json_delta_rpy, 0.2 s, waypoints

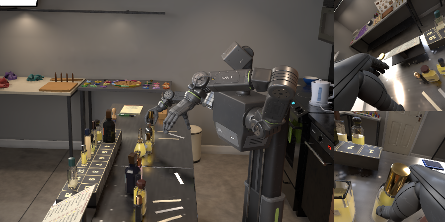R 218 -735 1031, 31 36 -88, 76 -66 0, 36, tips 13 16 104, 18 63 105, 3 65 106, -11 59 102, -24 59 92. L 447 169 1308, 0 0 -100, -100 0 0, 81, tips 13 10 103, 18 -89 104, 3 -89 105, -11 -90 102, -24 -88 86. Base. Camera 1060 1531 1810, -37 -89 -28, -92 38 2

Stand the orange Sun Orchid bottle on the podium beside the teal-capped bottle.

{"right": {"position": {"x": 0.0, "y": 0.0, "z": 32.0}, "rotation": {"roll": 0.0, "pitch": 0.2, "yaw": 0.6}, "grip": 0.27, "thumb": {"thumb_x": -1.0, "thumb_y": 9.0, "thumb_z": -2.0}, "index": {"index_x": -1.0, "index_y": -6.0, "index_z": -1.0}, "middle": {"middle_x": 0.0, "middle_y": -6.0, "middle_z": -1.0}, "ring": {"ring_x": 0.2, "ring_y": -1.7, "ring_z": -0.1}, "little": {"little_x": 0.1, "little_y": 0.5, "little_z": 0.0}}, "left": {"position": {"x": -0.6, "y": 0.4, "z": 0.2}, "rotation": {"roll": -0.1, "pitch": 0.0, "yaw": 0.0}}, "base": {"forward": -0.6, "left": 0.6, "turn_left": 0.0}}
